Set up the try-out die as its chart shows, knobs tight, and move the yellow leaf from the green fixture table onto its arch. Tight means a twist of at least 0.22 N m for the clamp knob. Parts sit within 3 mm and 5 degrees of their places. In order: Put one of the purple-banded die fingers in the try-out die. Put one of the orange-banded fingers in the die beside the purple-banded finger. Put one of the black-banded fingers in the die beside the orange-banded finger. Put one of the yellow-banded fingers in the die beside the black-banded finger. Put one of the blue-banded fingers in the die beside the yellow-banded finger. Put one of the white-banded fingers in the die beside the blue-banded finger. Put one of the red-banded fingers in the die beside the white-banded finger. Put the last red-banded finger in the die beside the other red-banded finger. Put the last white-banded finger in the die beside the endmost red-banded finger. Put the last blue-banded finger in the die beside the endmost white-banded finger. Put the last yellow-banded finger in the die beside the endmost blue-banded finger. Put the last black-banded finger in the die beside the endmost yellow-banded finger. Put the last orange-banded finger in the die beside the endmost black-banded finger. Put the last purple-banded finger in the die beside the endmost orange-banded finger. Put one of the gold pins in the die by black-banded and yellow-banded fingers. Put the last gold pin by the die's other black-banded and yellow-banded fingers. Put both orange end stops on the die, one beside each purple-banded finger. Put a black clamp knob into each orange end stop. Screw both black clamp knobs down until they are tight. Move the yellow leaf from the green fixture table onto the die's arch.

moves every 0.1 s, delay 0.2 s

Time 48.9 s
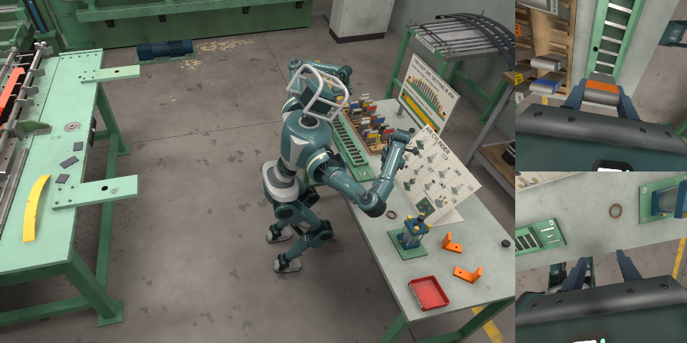C547 R639784508500600500523500403054e605761449 L614806663501600500402501478050e552765704

L499518499
L500507499
hold
L500498500
hold
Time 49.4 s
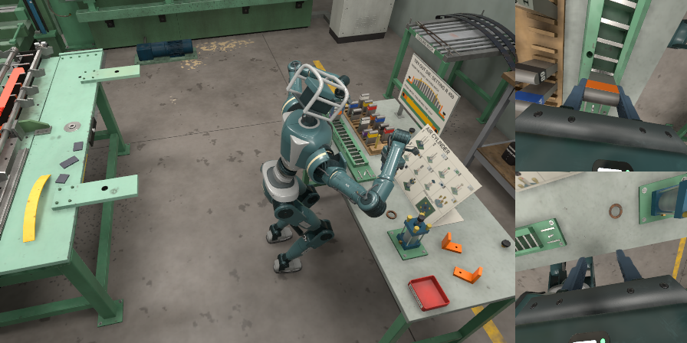C547 R639784508500600500523500403054e605761449 L613818661501600500403501478050e551770705

hold
L499501502501500500500
L498504503
L498506502
L499507500
L500509500
L500512500
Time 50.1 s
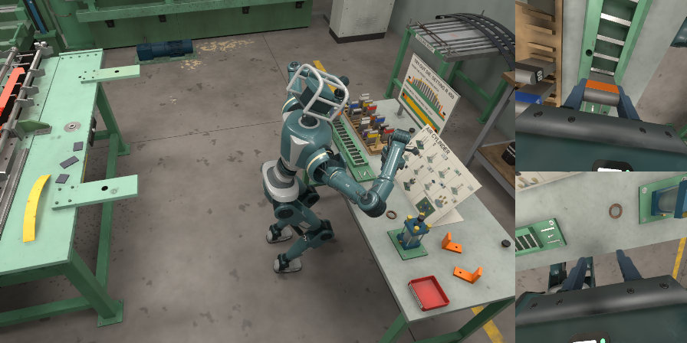C547 R639784509500600500523500403054e605761449 L612820662501600501402501478050e550771705

L500511500
L499508500
hold
L500500500
hold
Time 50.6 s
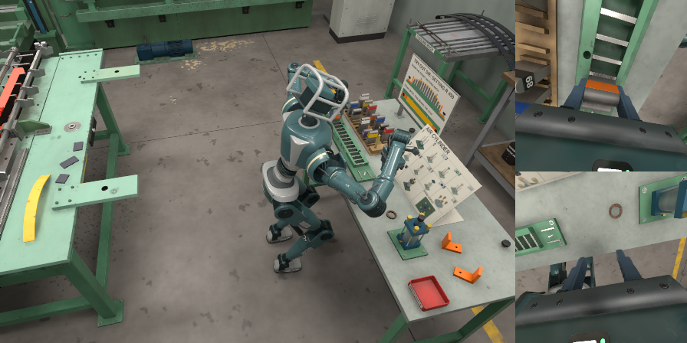C547 R639784508500600500523500403054e605761449 L612827662501600501402502478050e550773706

hold
L500498500
hold
hold
hold
L500500500500500500511
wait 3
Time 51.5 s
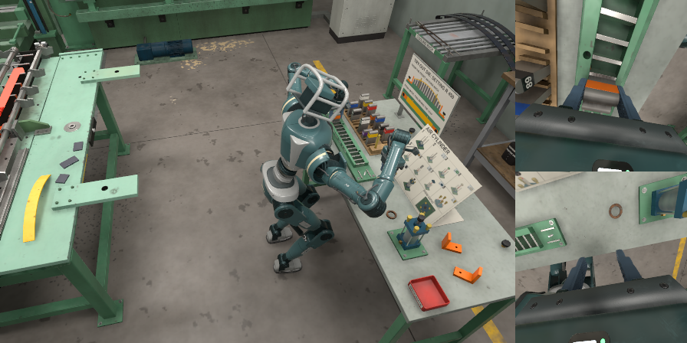C547 R638784508500600500523500403054e605761449 L612827662501600501402501478056e550773706

L500498500
L500493500
L500484500
L500473500
L501469500501500500503
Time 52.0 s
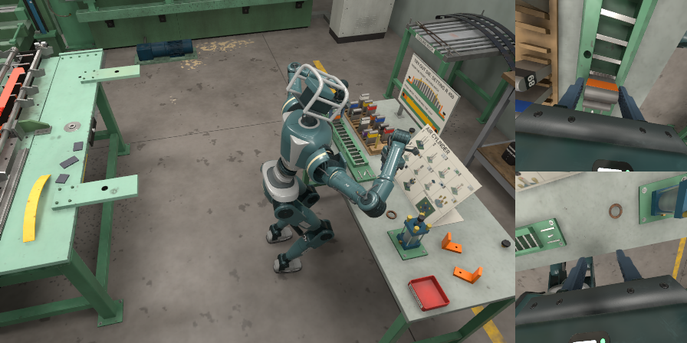C547 R638784508500600500523500403054e605761449 L612824662501600501402501478061e550773706

L504474501
L511483504500500501500
L524491507
L535497510e522484495
L544501513
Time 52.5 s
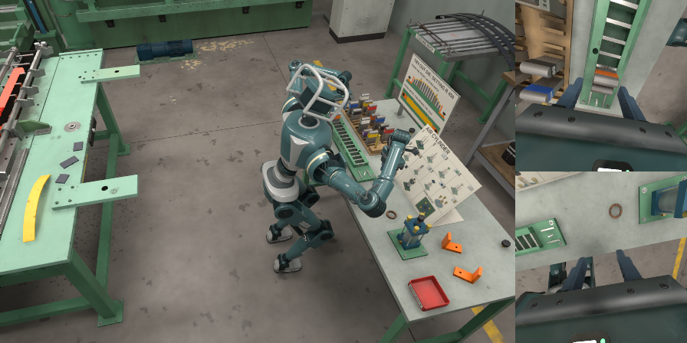C547 R638784508500600500523500403054e605761449 L616811664501600501402501478064e553769705

L547504515499500500500
L545507514
L539507512
L528505508
L516503505
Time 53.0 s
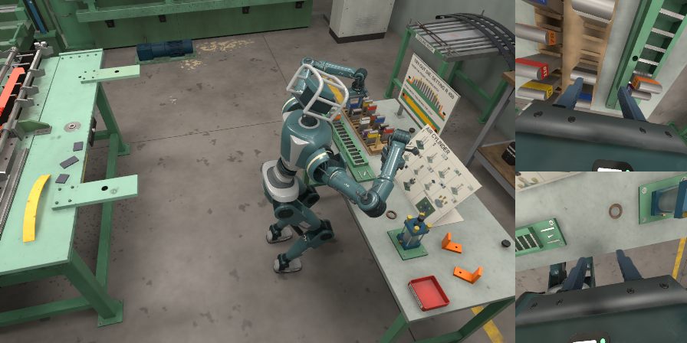C547 R639784508500600500523500403054e605761449 L639813670500600500402500478064e569762701

L507501503
hold
hold
L499507500e499498500
L500514500
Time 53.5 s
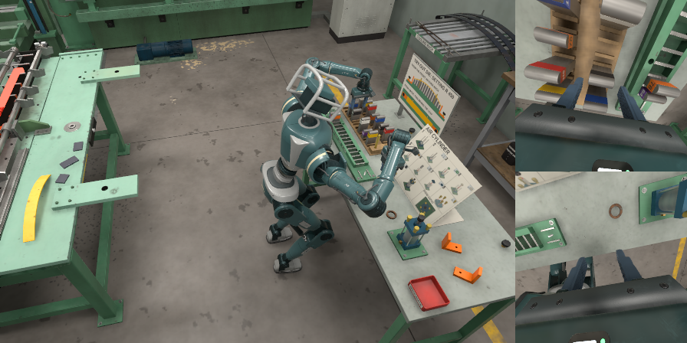C547 R638784508500600500523500403054e605761449 L645814672500600500402500478064e575762699

L500520500
L500524500
L500523500500500499500
L500517500
L499509499
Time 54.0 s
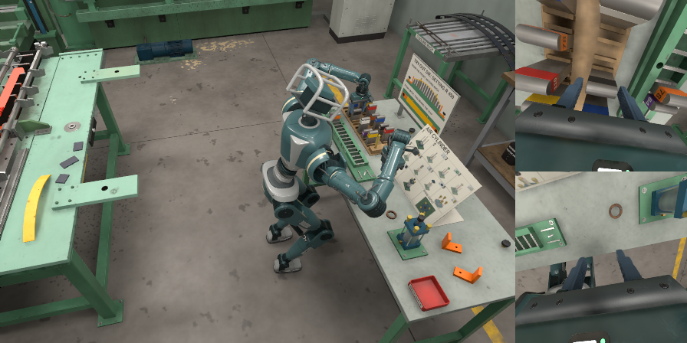C547 R639784508500600500523500403054e605761449 L646823672500600500402500478064e575763699

hold
L500500500
L500500500500500500460
L500500500500500500460
L500500500500500500460
L500500500500500500460
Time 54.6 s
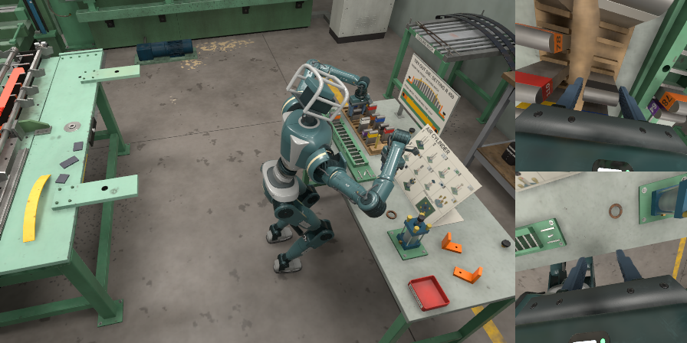C547 R638784508500600500523500403054e605761449 L645827672501600500402501478064e575765700

L500500500500500500490
L500500500500500500490
L500499500500500500490
L500494500
L500486500
L499473499
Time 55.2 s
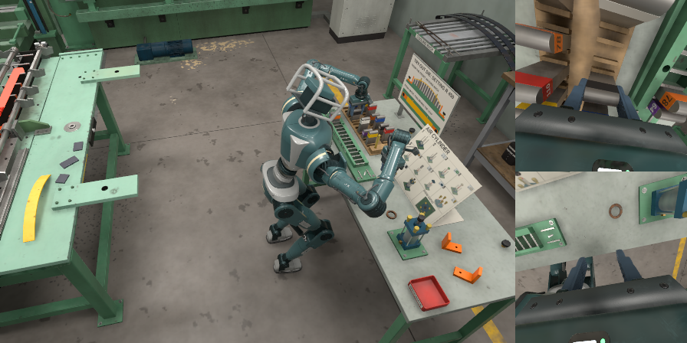C547 R639784508500600500523500403054e605761449 L645827672501600500402501478050e575765700

L496465497
L489462493
L481465488e487488500
L472470483e482491502
L465474480e479495504
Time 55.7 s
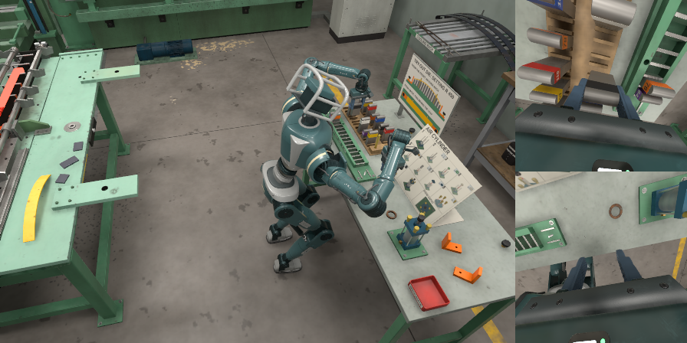C547 R639784509500600500523500403054e605760449 L642812670501600500402501478050e573762699

L462476478e479497504
L462478478e481498503
L466485480e484499503
L472493483
L479504487
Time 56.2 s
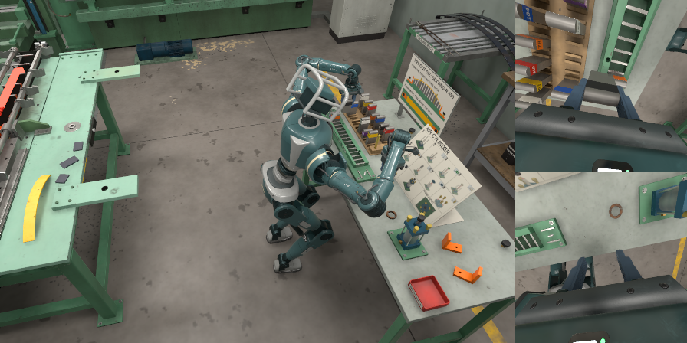C547 R639784508500600500523500403054e605761449 L623800659501600501402502478050e562759701

L485515491
L491526495
L496531498
L499526499
L499516499
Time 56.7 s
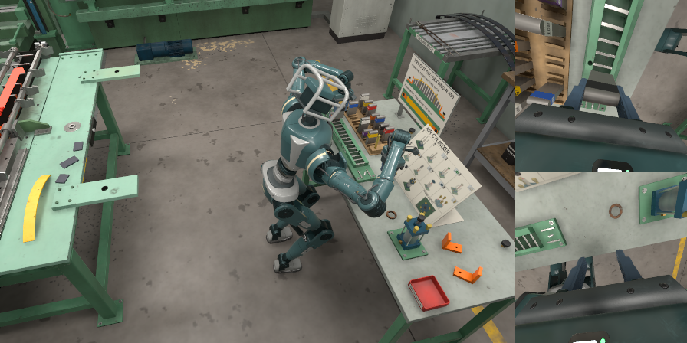C547 R639784508500600500523500403054e605761449 L614808654501600501402501478050e558763703

L499506499
L500500500
hold
hold
L499500501
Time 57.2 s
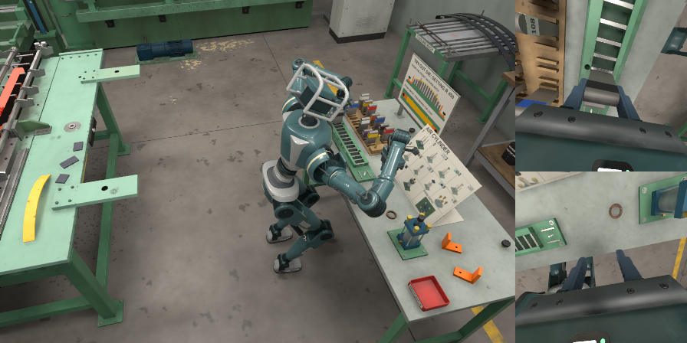C547 R639784508500600500523500403054e605761449 L614815654501600500402501478050e557766704

L499503503
L499506502
L500508500
L500510500e499500500
L500511500
